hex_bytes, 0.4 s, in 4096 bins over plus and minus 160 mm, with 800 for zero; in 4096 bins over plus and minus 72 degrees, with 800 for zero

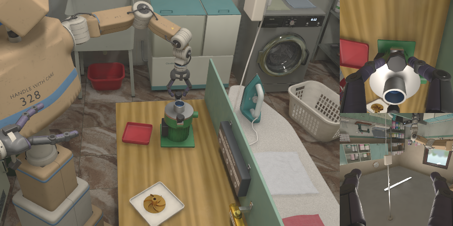R -267 607 699, 66 7 75, -75 -4 66, 126, tips 0 -74 146, 0 74 147. L 91 1023 1408, -1 100 0, 99 1 13, 42, tips 0 30 146, 0 -29 146. Base. Camera 1226, 3 63 78, 100 -5 0

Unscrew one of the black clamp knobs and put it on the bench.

7FF8048008008008000008008008008008008007FA7F87FC7F97FBD4DA92800800800800800800800800800
